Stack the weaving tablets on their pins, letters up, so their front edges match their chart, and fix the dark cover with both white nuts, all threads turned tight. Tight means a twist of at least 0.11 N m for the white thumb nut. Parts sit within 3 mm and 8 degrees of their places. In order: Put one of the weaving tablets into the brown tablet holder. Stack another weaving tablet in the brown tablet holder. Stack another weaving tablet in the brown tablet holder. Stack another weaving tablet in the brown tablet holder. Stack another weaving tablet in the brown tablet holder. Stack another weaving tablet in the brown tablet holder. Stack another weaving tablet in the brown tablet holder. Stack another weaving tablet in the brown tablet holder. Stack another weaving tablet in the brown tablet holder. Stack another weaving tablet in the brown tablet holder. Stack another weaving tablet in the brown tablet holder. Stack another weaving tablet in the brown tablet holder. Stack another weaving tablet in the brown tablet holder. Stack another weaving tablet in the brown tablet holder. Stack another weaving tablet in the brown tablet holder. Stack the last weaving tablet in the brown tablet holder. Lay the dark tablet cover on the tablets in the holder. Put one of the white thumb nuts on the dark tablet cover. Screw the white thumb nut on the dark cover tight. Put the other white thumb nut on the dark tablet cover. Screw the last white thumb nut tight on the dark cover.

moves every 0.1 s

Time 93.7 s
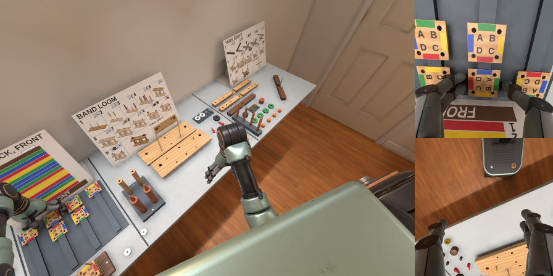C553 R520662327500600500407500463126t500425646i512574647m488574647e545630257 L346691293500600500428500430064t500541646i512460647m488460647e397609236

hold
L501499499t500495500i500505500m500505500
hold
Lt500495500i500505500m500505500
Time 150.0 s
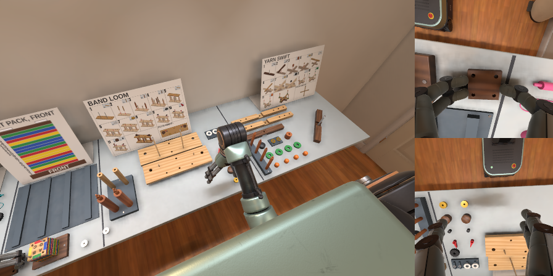C553 R520662328500600500407500463126t500425646i512574647m488574647e546630257 L327695252500600500411500454047t500533630i512469631m488469631e387606210

Lt500501501i500499500m500499500
Lt500499501i500500501m500500501
Lm500501500
Lt500498500i500501500
Lt500497498i500503498m500503498
Lm500502499
Lm500503499
Lt500496498i500503499
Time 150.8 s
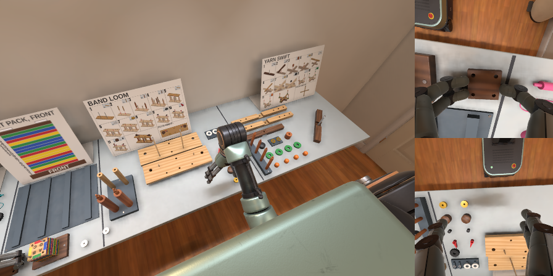C553 R520662328500600500407500463126t500425646i512574647m488574647e546630257 L327695252500600500411500454046t500533630i512469630m488469630e387606209

Lt500495498
L501497500m500504499
L501492500
L501482499500503500500
L501470499500507500500
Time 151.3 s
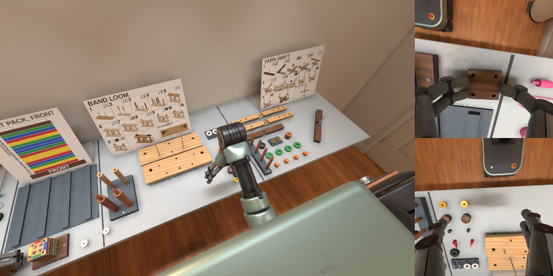C553 R520662327500600500407500463126t500425646i512574647m488574647e546630257 L327692252500600500410500456046t500533630i512469630m488469631e387605207

L501457499500511500500
L501446499500513500500
L502443499500513500500
L502442500500512500500
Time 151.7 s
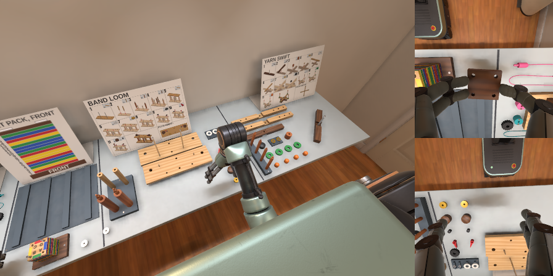C553 R520662328500600500407500463126t500425646i512574647m488574647e546630257 L327673252499600500404499471046t500533630i512469630m488469631e381597196

L505443502500512499500
L510444506500513499500
L521451513501516499500
L531459519501517500500
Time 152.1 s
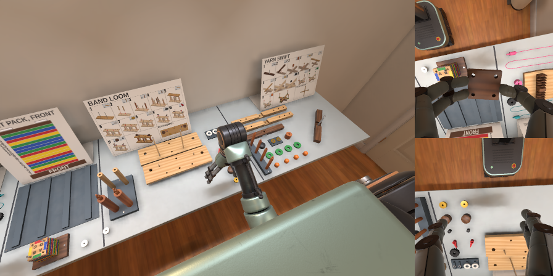C553 R520662328500600500407500463126t500425646i512574647m488574647e546630257 L331651255499600500401499490046t500533630i512469630m488469631e375583189

L540470524500514500500
L544480528500509500500
L546487530500503499500
L547488531500497499500
